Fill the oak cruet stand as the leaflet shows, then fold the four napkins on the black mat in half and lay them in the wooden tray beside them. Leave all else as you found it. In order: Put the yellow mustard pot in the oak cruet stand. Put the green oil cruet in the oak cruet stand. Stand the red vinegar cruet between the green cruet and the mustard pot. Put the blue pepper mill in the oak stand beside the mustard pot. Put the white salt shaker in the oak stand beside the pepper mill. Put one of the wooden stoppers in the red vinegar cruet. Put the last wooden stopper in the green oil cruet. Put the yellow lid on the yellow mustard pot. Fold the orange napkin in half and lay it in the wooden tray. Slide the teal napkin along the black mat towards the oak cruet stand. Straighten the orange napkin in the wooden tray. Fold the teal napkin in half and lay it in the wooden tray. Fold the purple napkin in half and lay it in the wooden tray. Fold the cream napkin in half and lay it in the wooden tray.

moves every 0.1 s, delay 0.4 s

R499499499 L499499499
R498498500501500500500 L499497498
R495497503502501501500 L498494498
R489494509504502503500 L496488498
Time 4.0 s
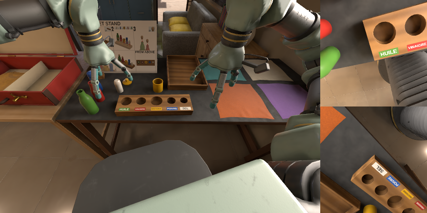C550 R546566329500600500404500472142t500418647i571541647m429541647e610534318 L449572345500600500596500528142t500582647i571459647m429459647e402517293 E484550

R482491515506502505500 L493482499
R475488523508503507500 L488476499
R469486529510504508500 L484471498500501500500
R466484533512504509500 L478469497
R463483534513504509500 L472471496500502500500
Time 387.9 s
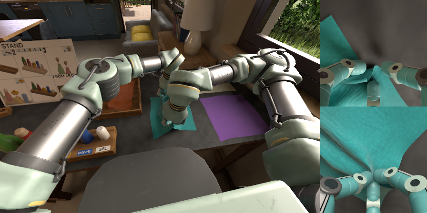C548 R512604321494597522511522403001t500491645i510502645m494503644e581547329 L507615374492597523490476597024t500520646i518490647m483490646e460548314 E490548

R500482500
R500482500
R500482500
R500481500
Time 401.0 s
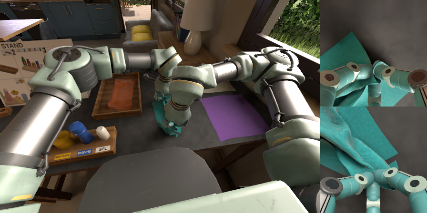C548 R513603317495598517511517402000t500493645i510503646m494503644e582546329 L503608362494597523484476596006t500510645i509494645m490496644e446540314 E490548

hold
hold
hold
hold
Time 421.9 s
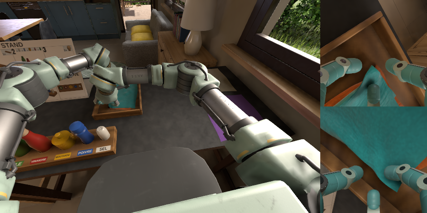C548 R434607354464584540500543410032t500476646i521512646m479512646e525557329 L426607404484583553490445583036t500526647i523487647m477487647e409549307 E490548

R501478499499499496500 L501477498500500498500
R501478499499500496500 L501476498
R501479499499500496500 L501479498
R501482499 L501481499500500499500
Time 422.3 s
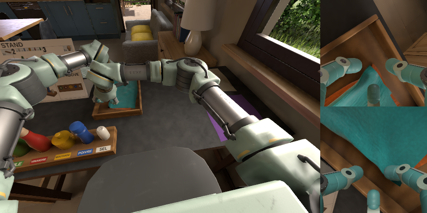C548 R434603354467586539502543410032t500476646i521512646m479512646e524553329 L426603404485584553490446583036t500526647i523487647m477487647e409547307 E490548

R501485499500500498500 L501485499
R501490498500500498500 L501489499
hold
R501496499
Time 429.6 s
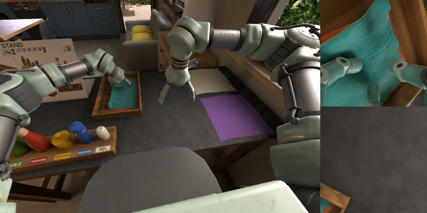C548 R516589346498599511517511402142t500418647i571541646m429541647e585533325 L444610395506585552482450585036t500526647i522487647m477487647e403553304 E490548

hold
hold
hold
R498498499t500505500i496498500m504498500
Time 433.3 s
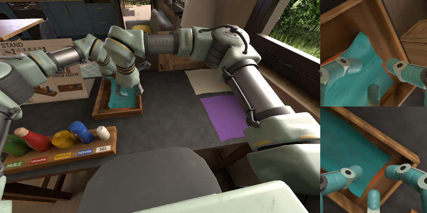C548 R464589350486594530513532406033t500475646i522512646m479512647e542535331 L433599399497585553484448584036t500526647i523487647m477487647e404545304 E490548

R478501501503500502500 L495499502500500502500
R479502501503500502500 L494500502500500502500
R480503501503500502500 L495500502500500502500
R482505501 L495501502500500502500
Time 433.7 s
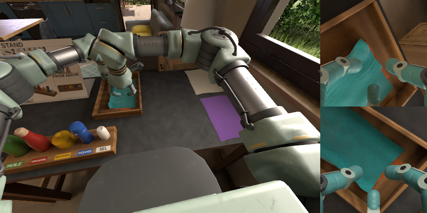C548 R457590351485593533512535407033t500475646i522512646m479512647e535535330 L431598400495585553485447583036t500526647i523487647m477487647e404545304 E490548

R484506501502500502500 L495501502500499502500
R485508500 L494501501500499502500
R486509500502501501500 L495501501500499502500
R487509500502501501500 L495500501500500502500
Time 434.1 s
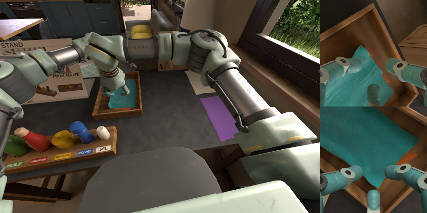C548 R449591352483592536511538408033t500475646i522512646m479512647e529537329 L429599401493585553486447583036t500526647i523487647m477487647e405545305 E490548

R487509500502500501500 L495500502501500502500
R487509500502500501500 L495500502501500502500
R487510500502500501500 L496500501
R487509500 L496500500500500502500
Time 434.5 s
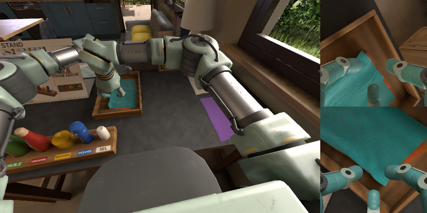C548 R444594353482591538510540409033t500475646i522512646m479512647e524539328 L427599402491585553486447583036t500526647i523487647m477487647e406545305 E490548

R488509500502500501500 L497500500
R490507500 L498500500
R492505500 L499499500
R495503499501500501500
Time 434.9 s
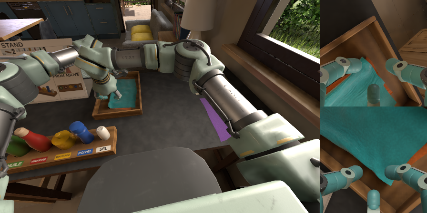C548 R440597353482590540510542410033t500475646i522512646m479512647e520542327 L425600403490584553487446583036t500526647i523487647m477487647e406546305 E490548

L500498499
R500500499
hold
hold
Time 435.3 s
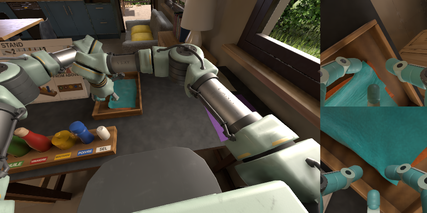C548 R436600353481589541510543410033t500475646i522512646m479512647e517544326 L424600403489584553488446583036t500526647i523487647m477487647e406546305 E490548

hold
hold
R502499499
hold
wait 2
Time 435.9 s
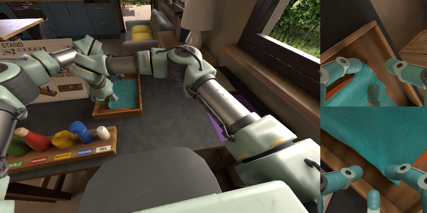C548 R436601353481589541509543410033t500475646i522512646m479512647e517544326 L424600403489584553488446583036t500526647i523487647m477487647e406546305 E490548

R502499500 L501499498
R502500500 L501500498
R502503500 L501503498
R502505499 L501505498
R502508499 L501507498
R502509500 L501509498
R503510500 L501510498
R503510500 L501510498
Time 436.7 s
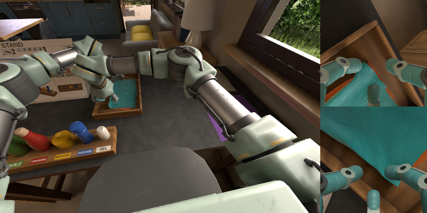C548 R436602354481589541509543410033t500475646i522512646m479512647e518545326 L424602403489584553488446583036t500526647i523487647m477487647e406547305 E490548

R503509500 L501509498
R502508499 L501508498
R502506499 L501505498
L501503498
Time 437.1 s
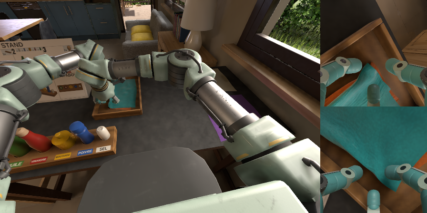C548 R436605354481589541509543410033t500475646i522512646m479512647e518548326 L424605403489584553488446583036t500526647i523487647m477487647e406549305 E490548

hold
hold
R501499499
hold
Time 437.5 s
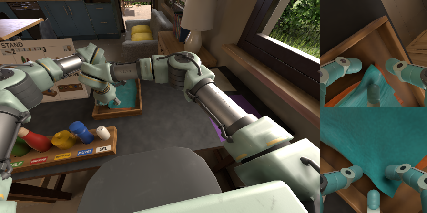C548 R436608354481589541509543410033t500475646i522512646m479512647e518549327 L423608403489584553488446583036t500526647i523487647m477487647e406550305 E490548

hold
hold
hold
L502498498
hold
hold
L502498499
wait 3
Rt500504500i496498500m504498500 L501499498t500494500i496503500m505503500
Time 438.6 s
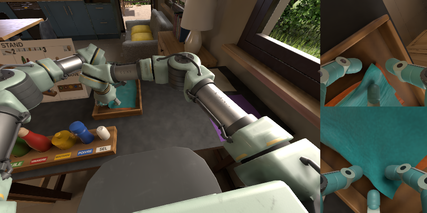C548 R436608354481589541509543410033t500475646i522512646m479512647e518549327 L424608403489584553488446583036t500526647i523487647m477487647e406550305 E490548

hold
R501499498t500504500i496498500m504498500 L501499497t500494500i496503500
Rt500504500i496498500m504497500 L501499497t500494500i495502500m505503500
R502500497t500504500i496498500m504497500 L501500497t500494500i495502500m505503500
Rt500504500i496498500m504497500 L501500497t500494500i495502500m505503500
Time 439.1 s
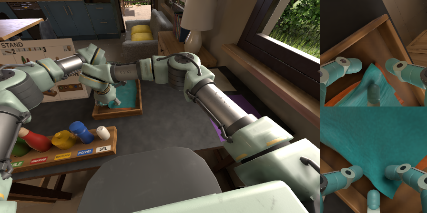C548 R436608354481589541509543410030t500477646i520512646m480512647e518549327 L424608403489584553488446583032t500524647i521488647m479488647e406550305 E490548

R502500497t500504500i496497500m505498500 L502500497t500494500i495503500m505503500
Rt500504500i496497500m505498500 L502499497t500494500i495503500m505503500
R501499497t500504500i496497500m505498500 L502499497t500494500i495503500m505503500
Rt500504500i496498500m505497500 L501499497t500494500i495503500m505503500
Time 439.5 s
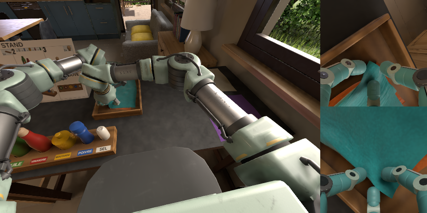C548 R436608353481589541509543410020t500482646i516509646m485508647e518550327 L424608402489584553488446583019t500516647i516491647m485491647e405551305 E490548

R501499497t500504500i496498500m505497500 L501499497t500494499i495503499m506503499
Rt500504500i496498500m505497500 L501499497t500494499i495503499m506503499
Rt500504500i495497500m505497499 L501499497t500494499i495503499m506503499
R502499498t500504500m506497499 L502499497t500494499m506504499
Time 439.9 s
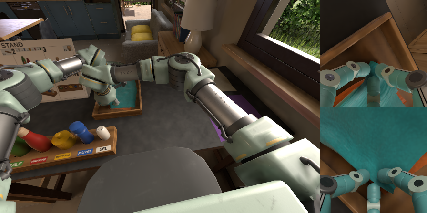C548 R437609353481589541509543410009t500487646i511506647m490506647e518550327 L424609402489584553488446583006t500509647i511494647m490494647e405551305 E490548

Rt500505500i494497499m507497499 Li494504499m507505498
Rt500505500i493497499m507497499 L501499498i494504499m507505498
R501499499t500506499i496498498m507497498 L501499498i493505498
Rt500507499i496499498 Lt500493497i493504496m508506495
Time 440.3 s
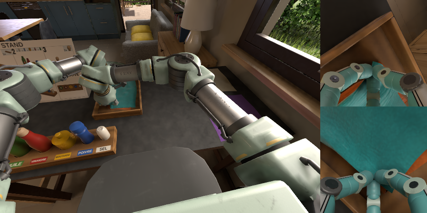C548 R437609352481589541509543410002t500491647i509504648m493504648e518550327 L424609401489584553488446583000t500506648i508495648m493495648e404551304 E490548

Rt500506497i490495495m511494494 Lt500488495i489507493m513508492
Rt500509495i485492492m516491491 Lt500484492i484510489m518511488
Rt500513492i480489488m521488486 Lt500483491i483511488m519512487
Ri479489487 Li483511488
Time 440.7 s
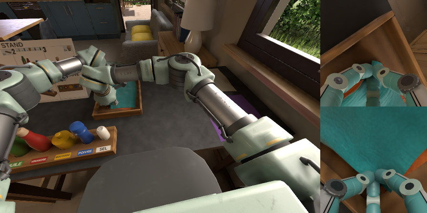C548 R437609352481589541509543410000t500493648i509504649m493504650e518550327 L424609401489584553488446583000t500506649i507496649m494496650e404551304 E490548

hold
Lt500484491
hold
hold
hold
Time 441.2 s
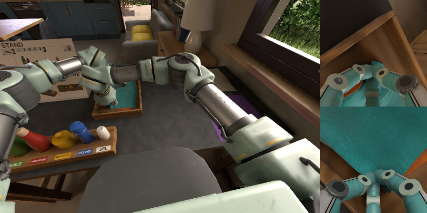C548 R437609352481589541509543410000t500496647i508503649m493503650e518550327 L424609401489584553488446583000t500505649i506495648m495495649e404551304 E490548

Ri480489487
hold
hold
hold
hold
Rm522488486
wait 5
R501498499 L501497499
R502497499 L501496499
R502495499 L502494499
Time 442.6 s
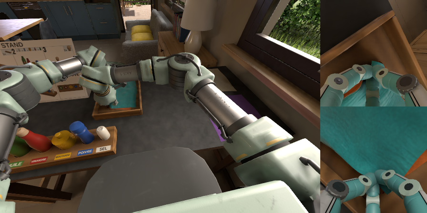C548 R437609352481589541509543410000t500497646i507504649m493503650e518550327 L424609401489584553488446583000t500505649i506495648m495495649e404551304 E490548

R503492499 L502493499
R503490499 L503490499
R503489499 L503489499
R502489499 L503488499
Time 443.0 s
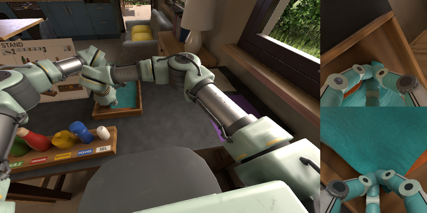C548 R437609352481589541509543410000t500497646i507504649m492503650e518550327 L424609401489584553488446583000t500505649i506495648m495495649e404550304 E490548

R502490499 L503490499
R502492499 L503492499
L502494499
R502496499
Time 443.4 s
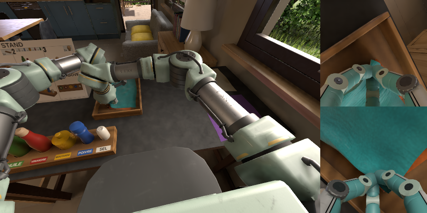C548 R437606352481589541509543410000t500497646i507504649m492503650e519548327 L425606401489584553488446583000t500505649i506495648m495495649e404549304 E490548

Lt500499498i498503498m502503497
Lt500500498i498502499m502502498
Li498502498m502502497
hold
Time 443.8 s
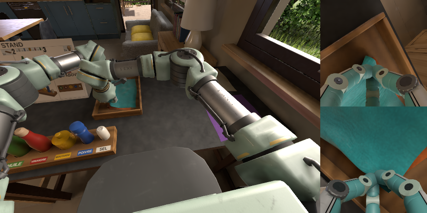C548 R438604352481589541509543410000t500497646i507504649m492503650e519546327 L425604401489584553488446583000t500505649i506495648m495495649e405548305 E490548

Lt500496498i495502497m505503497
Lt500495497i494503496m506504496
Li493504496m507504496
hold
Lt500495497
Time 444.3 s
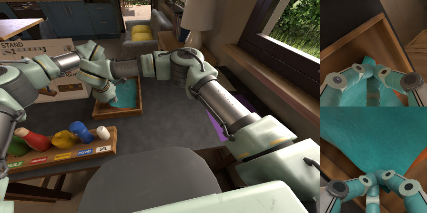C548 R438604352481589541509543410000t500497646i507504649m492503650e519546327 L425604401489584553488446583000t500507648i507496648m493495648e405548305 E490548

hold
hold
hold
hold
hold
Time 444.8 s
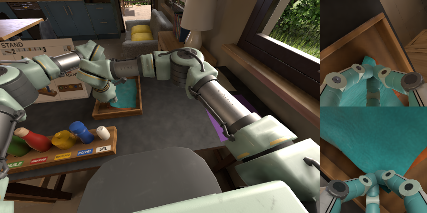C548 R438604352481589541509543410000t500497646i507504649m492503650e519546327 L425604401489584553488446583000t500507647i507496648m494496648e405548305 E490548

hold
hold
Lt500496498i494503497
hold
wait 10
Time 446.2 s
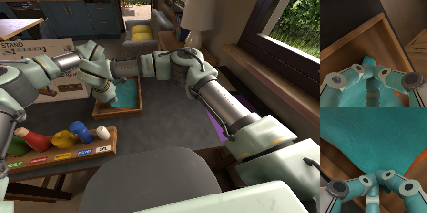C548 R438604352481589541509543410000t500497646i507504649m492503650e519546327 L425604401489584553488446583000t500507647i507496648m494496648e405548305 E490548

hold
hold
hold
Li494502497
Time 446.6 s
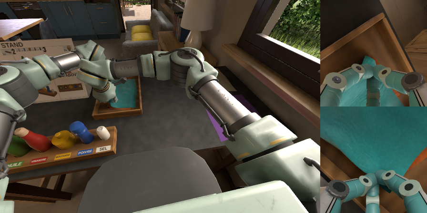C548 R438604352481589541509543410000t500498646i507505649m492503650e519546327 L425604401489584553488446583000t500507647i507496648m494496648e405548305 E490548

hold
Lm506503497
hold
hold
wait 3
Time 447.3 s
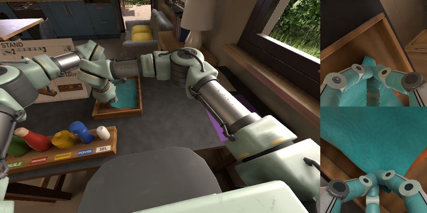C548 R438604352481589541509543410000t500498646i507505649m492503650e519546327 L425604401489584553488446583000t500507647i506496648m494496648e405548305 E490548

hold
hold
hold
Lt500497498
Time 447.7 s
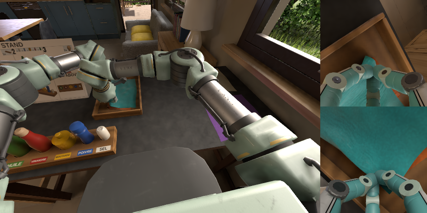C548 R438604352481589541509543410000t500498646i507505649m492503650e519546327 L425604401489584553488446583000t500507647i506496648m494496648e405548305 E490548

hold
hold
hold
Lt500496498
hold
hold
Li495502497
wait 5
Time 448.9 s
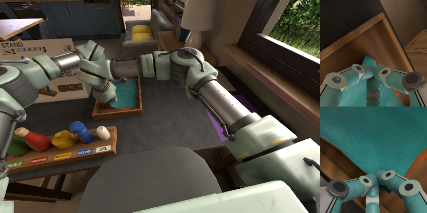C548 R438604352481589541509543410000t500498646i507505649m492503650e519546327 L425604401489584553488446583000t500507647i506496647m494496648e405548305 E490548

hold
hold
Rm523489485
hold
hold
hold
hold
hold
hold
hold
hold
hold
hold
hold
hold
hold
Lm505503496
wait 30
Lm506503497
hold
hold
hold
hold
hold
hold
hold
hold
Lt500501499i500499499m501500499
L500498499t500511500i509494500m492495500
L499499500500500499500t500518500i516490500m485491500
L498499500t500517500
L498499500501500498500t500510500i510495500
L498499500t500503500i504498500m496498500
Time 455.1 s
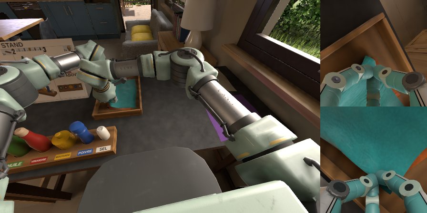C548 R438604352481589541509543410000t500499645i507505649m492502650e519546327 L425604401489584553488446583001t500508646i507495647m493495647e405548305 E490548

L497499500501499498500i501500500
L497499501500499498500t500499500
L497499501500500498500
L497499501500500498500i499501500
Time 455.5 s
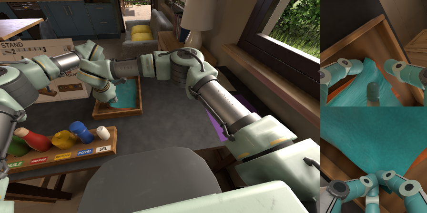C548 R438604352481589541509543410000t500499645i507505649m492502650e519546327 L424604402490584553487446583034t500525646i522487647m479487647e404548304 E490548

L498499500m500501500
L498499500501500498500t500499500i499501500
L498498500
L498498500
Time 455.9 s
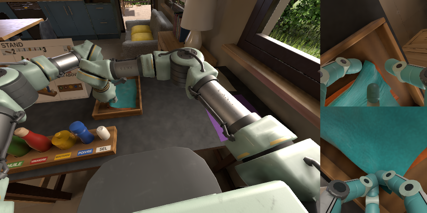C548 R438604352481589541509543410000t500499645i507505649m492502650e519546327 L423604402492584554486446583034t500525647i522486647m479487647e404549304 E490548

L499498500500500499500
hold
hold
hold
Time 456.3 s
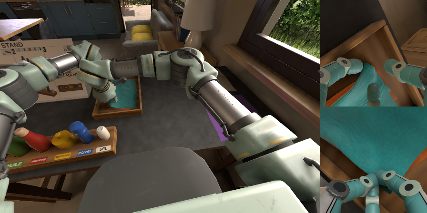C548 R438604352481589541509543410000t500499645i507505649m492502650e519546327 L422605403494584554484446582033t500524647i521487647m479488647e403550304 E490548

L502499498500498499500
L502500499501495498500
L502502499501492496500
L502502499501490495500
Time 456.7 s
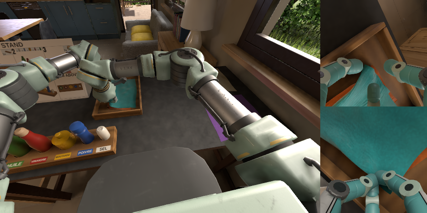C548 R438604352481589541509543410000t500499645i507505649m492502650e519546327 L422605403494584554484446583033t500524647i521487647m479488647e403550304 E490548

L502503499501489494500
L502503499501489494500
L502503500501489494500
L502502500501489495500
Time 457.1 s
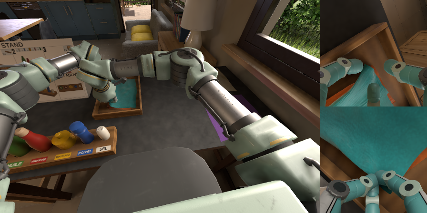C548 R438604352481589541509543410000t500499645i507505649m492502650e519546327 L422605403493584554476446581033t500524647i521487647m479488647e404551304 E490548

L502502500501489495500
L503503499501490495500
L502504499500493496500
L502506499500496498500
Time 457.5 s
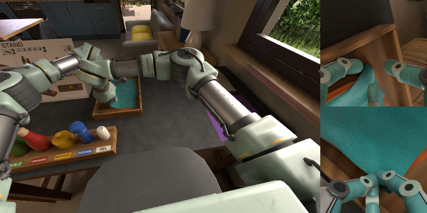C548 R438604352481589541509543410000t500499645i507505649m492502650e519546327 L422607404492584554463447576033t500524647i521487647m479488647e404552305 E490548

L501507499
L502507499
L504504499
L506501500
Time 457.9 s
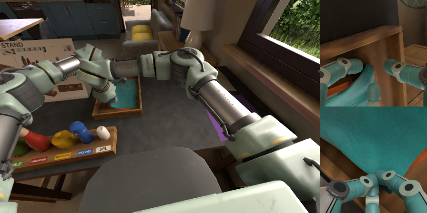C548 R438604352481589541509543410000t500499645i507505649m492502650e519546327 L422609404491584554454449572033t500524647i521487647m479488647e405553305 E490548

L507499500
L508499501
L507499501
L507499500
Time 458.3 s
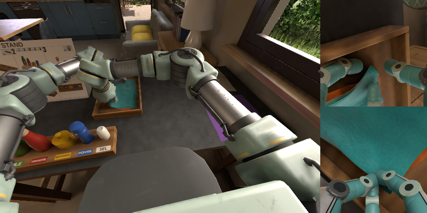C548 R438604352481589541509543410000t500499645i507505649m492502650e519546327 L423611404491584554453449572032t500524647i521488647m479488647e406554305 E490548

hold
hold
hold
hold
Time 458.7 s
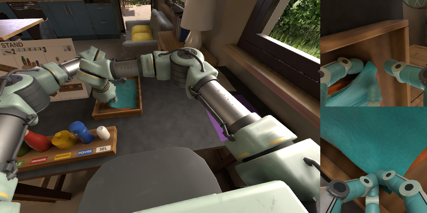C548 R438604352481589541509543410000t500499645i507505649m492502650e519546327 L425611405491584554453449572032t500524647i521488647m479488647e408555306 E490548

Lt500495500i495502500m505503500
L501499498
L501499497t500495500m505503500
Lt500495500i495503500m505503500
L500499496t500495500i496503500m505503500
Lt500495500i496503500m505503500
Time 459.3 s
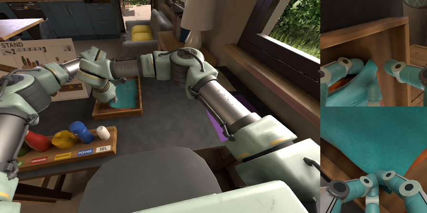C548 R438604352481589541509543410000t500499645i507505649m492502650e519546327 L425611405491584554453449572028t500522647i519489647m480489647e408555306 E490548

L500499496t500495500i495503500m505503500
L500499496t500495500i495502500m505503500
L500499496t500495500i495502500m506503500
L500499496t500495500i495503499m506503499
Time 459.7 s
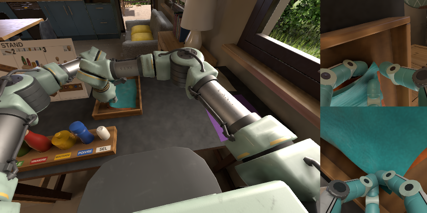C548 R438604352481589541509543410000t500499645i507505649m492502650e519546327 L425611404491584554453449572015t500515647i514492647m486492647e407555306 E490548

Lt500495500i494503499m506503499
L500499496t500494500i493504499m507503499
Lt500494500i497501499m507503499
L501499497t500492498m508503498
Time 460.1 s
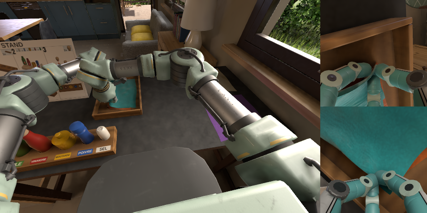C548 R438604352481589541509543410000t500499645i507505649m492502650e519546327 L425612403491584554453449572005t500510647i510494648m491495648e406555305 E490548

L501499497t500493497i491505496m509504496
Lt500489494i485509492m514508491
Lt500488493i483510491m515509490
Lt500490494i485508492m513507492
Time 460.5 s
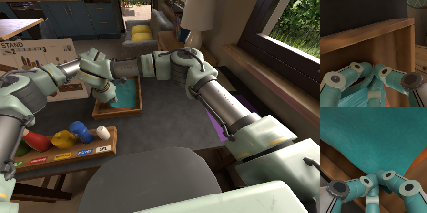C548 R438604352481589541509543410000t500499645i507505649m492502650e519546327 L425612403491584554453449572002t500508649i510494649m493497649e405555305 E490548

Lt500489494
Li485508492
L501499499m514506492
hold
Lt500488494i484509491m514507491
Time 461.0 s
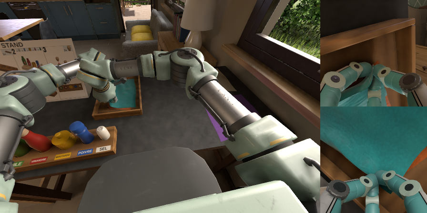C548 R438604352481589541509543410000t500499645i507506649m492502650e519546327 L425612402491584554453449572001t500507648i510495649m494498649e405555305 E490548

Lt500487493i483509490m516507490
Lt500486492i481510489m517508489
hold
Lt500485492i480511488m519509488
Lt500484492i479511488
hold
L502497499
R502497500 L502495499500501501500
R503495500 L503492499500503502500
R504494500 L503490499500504502500
R504493499 L504488498500504503500
R504493499 L504487498500504503500
R504493500 L505487498499504503500
R505493500 L505486499499504503500
